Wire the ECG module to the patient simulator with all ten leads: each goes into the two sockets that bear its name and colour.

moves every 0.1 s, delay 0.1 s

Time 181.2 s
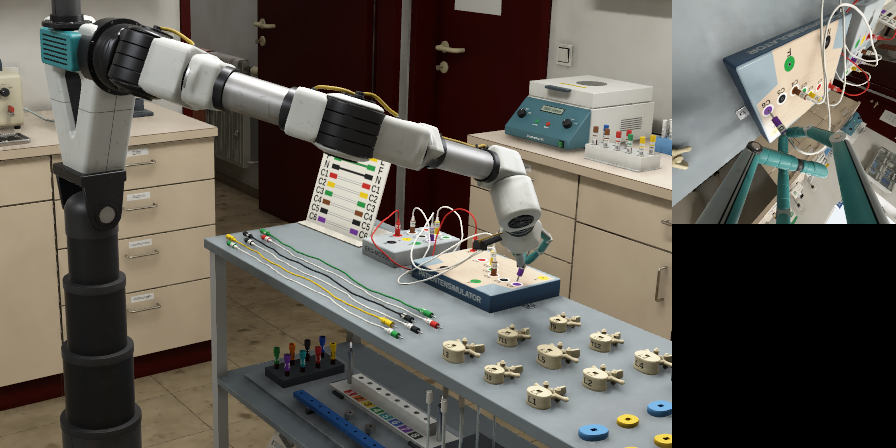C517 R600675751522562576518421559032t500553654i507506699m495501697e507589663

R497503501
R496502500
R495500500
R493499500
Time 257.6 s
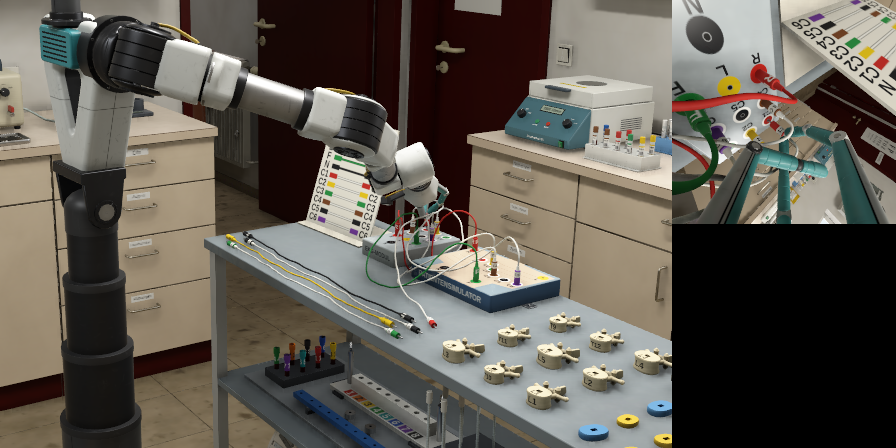C517 R557676845518559579511419558033t500553654i507504698m493504698e510598710

hold
hold
R498503499
R497506498
R497510497
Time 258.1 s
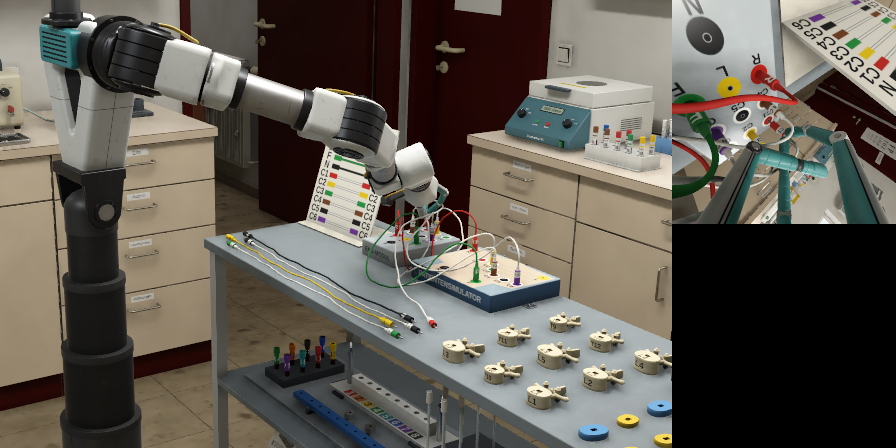C517 R557677845518559579511419558034t500553654i507504698m493505698e510598710

R497512497
R497515497
R497515497
R497516497
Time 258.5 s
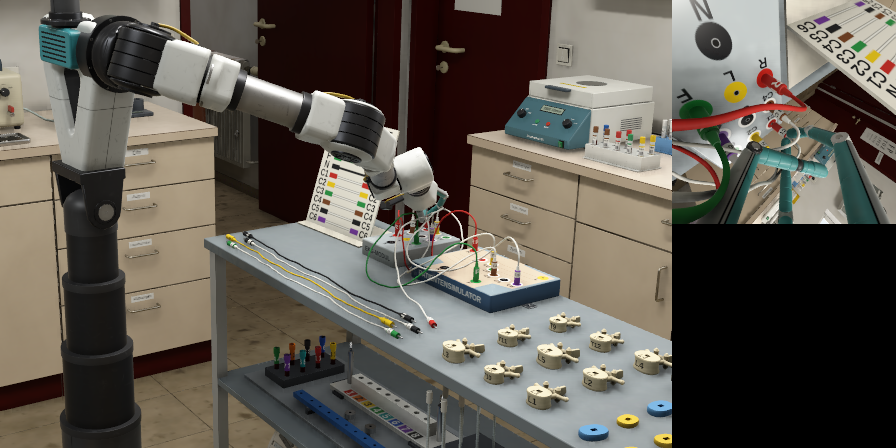C517 R557679845518558579511419557038t500553654i507509698m493509698e509601710

R497517497i492491496m509491496
R497516497m508489496
R497515497i492490497m509490497
R497512497i492491497m509491497
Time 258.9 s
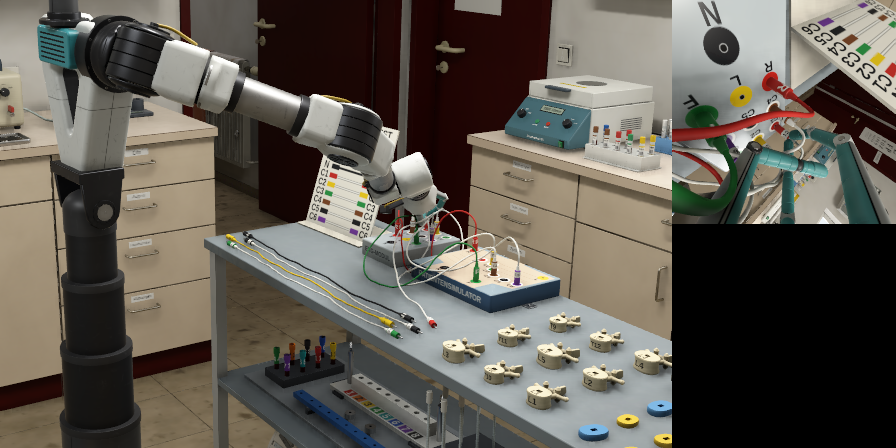C517 R556681844518558580511418557041t500553654i506511698m492512698e508602710

R497509497
R498504500
R498498502
R499493505
